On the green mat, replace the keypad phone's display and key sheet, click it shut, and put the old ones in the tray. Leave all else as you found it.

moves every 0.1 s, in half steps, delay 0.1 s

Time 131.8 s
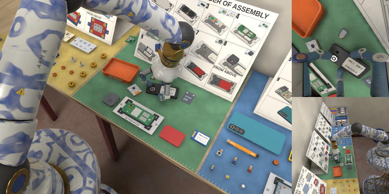C554 R510655373478597506595523477051t500470633i531517636m470517635e463546344

Rt500503500
hold
Rt500501500
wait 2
Rt500498500
Rt500497501i496498499m504498499
Rt500498500i495497498m505498498
hold
Rt500501500m505498498
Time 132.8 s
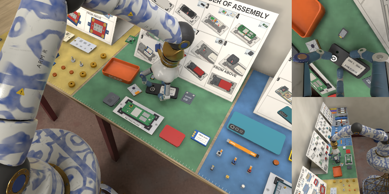C554 R510655373478597506595523477050t500469633i531516636m470516635e463546344

hold
hold
hold
R500492500
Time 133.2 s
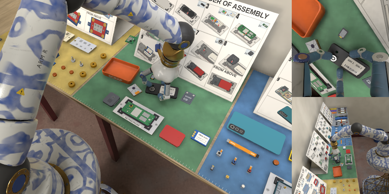C554 R510655373478597506595523477049t500470633i531516636m470515635e463546344

R498482499500502500500
R496470494500504500500
R490464486500506500500
R478470473500510500500
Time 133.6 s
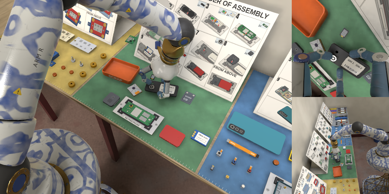C554 R509651372478597506594523475049t500470633i531516636m470515635e462544343

R464482458498516499500
R453490446498522499500
R446492437500526500500e462454470
R445492434500526500500
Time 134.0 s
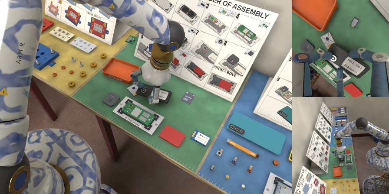C554 R499647361480597510589522461049t500470633i531516636m470515635e454532336

R446494437499524502500
R457502447499520502500
R469510462497516501500
R482516479
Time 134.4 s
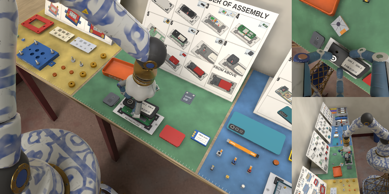C554 R491647351481597513583523448049t500470633i531516636m470515635e450526330

R491516490497504501500
R497510497
R500504500500500500500
hold
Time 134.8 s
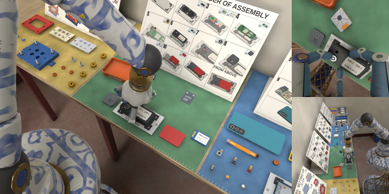C554 R489650349481597513581523446049t500470633i531516636m470515635e450526331

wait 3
R501504498
R501508496500498500500
R503510497
R501508498
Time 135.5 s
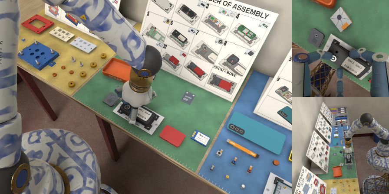C554 R489651349481597513581523446049t500470633i531516636m470515635e451526331

R500508500
R500508500
hold
hold
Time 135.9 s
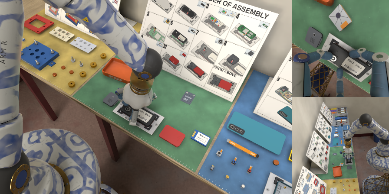C554 R489653348481597513581523447049t500470633i531515636m470515635e452528332

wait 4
R500498500t500499501i496500500m503500500
R500496500t500496504i499502502m500502502
R500496500t500494505i501503503m498503503
Rm498503503
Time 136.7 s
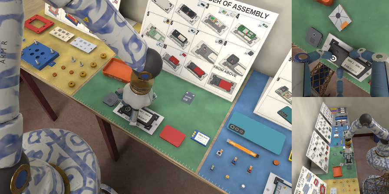C554 R489652348481597513581523447051t500468636i530516637m470516636e452527332

Ri502503501
Ri501502501
hold
R500498500t500499500
R500488500
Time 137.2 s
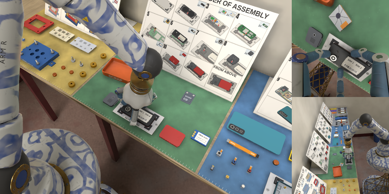C554 R489652348481597513581523447057t500464638i532519639m468518639e452527332

R499480497499498497500i499499500
R499478496498488495500
R503482492496476494500
R504490489492462493500e480500503
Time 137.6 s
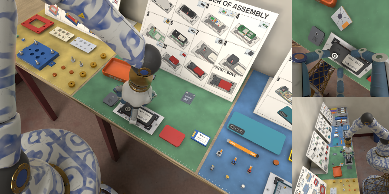C554 R489649348482598511584521449058t500463639i532519639m468518639e450525330

R505496485489452490500
R506496483487446489500
R507496481486444491500
R504496482485444495500
